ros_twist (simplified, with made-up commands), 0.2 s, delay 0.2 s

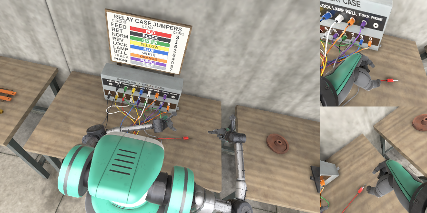R 469 -391 1018, 24 70 -67, 58 -66 -48, 28, tips 15 17 124, 15 76 126, 7 44 74, -10 40 66, -22 39 60. L 470 -154 982, 10 -65 -75, -86 -43 26, 27, tips 15 -17 125, 15 -76 125, 6 -43 74, -10 -40 66, -21 -39 59. Base. Camera -197 -78 2055, 60 2 -80, 18 -98 11

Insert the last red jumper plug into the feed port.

right_twist: {linear: {x: 0.000, y: 0.000, z: 0.000}, angular: {x: 0.00, y: 0.00, z: 0.00}}
right_gripper: {position: 0.027}
right_thumb: {thumb_x: 0.000, thumb_y: 0.000, thumb_z: 0.000}
right_index: {index_x: 0.000, index_y: 0.000, index_z: 0.000}
right_middle: {middle_x: 0.000, middle_y: 0.000, middle_z: 0.000}
right_ring: {ring_x: 0.000, ring_y: 0.000, ring_z: 0.000}
right_little: {little_x: 0.000, little_y: 0.000, little_z: 0.000}
left_twist: {linear: {x: -0.009, y: -0.170, z: -0.109}, angular: {x: 0.11, y: -0.45, z: -0.41}}
left_gripper: {position: 0.028}
left_thumb: {thumb_x: 0.000, thumb_y: 0.000, thumb_z: 0.000}
left_index: {index_x: 0.000, index_y: 0.000, index_z: 0.000}
left_middle: {middle_x: 0.000, middle_y: 0.000, middle_z: 0.000}
left_ring: {ring_x: 0.000, ring_y: 0.000, ring_z: 0.000}
left_little: {little_x: 0.000, little_y: 0.000, little_z: 0.000}
cmd_vel: {linear: {x: 0.000, y: 0.000}, angular: {z: 0.00}}
